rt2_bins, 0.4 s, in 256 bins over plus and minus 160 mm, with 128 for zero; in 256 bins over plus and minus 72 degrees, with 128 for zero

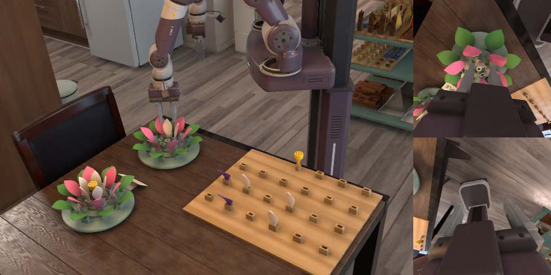R 323 -137 211, 0 0 -100, 0 -100 0, 94. L 436 191 118, 1 -2 -100, -100 1 -1, 34. Base. Camera 239 1498 872, 5 -84 -54, -100 -1 -7

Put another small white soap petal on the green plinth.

0 128 128 128 128 128 128 0 92 171 143 129 128 169 136 128 128 128
